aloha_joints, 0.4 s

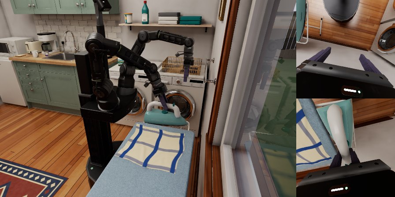R joints -3 2 15 130 -45 38 49, 470 -141 981, 41 0 -91, 1 100 0, 29. L joints -32 27 -31 78 -7 80 4, 548 198 1070, 0 0 -100, 0 100 0, 110. Torso joints 539. Camera 659 -1139 1530, -27 86 -44, 96 30 -1
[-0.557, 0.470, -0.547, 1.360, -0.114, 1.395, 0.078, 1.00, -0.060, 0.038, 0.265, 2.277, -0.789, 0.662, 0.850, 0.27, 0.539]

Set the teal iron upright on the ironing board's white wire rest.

[-0.556, 0.472, -0.547, 1.357, -0.113, 1.396, 0.077, 1.00, -0.060, 0.042, 0.264, 2.279, -0.793, 0.660, 0.855, 0.53, 0.538]
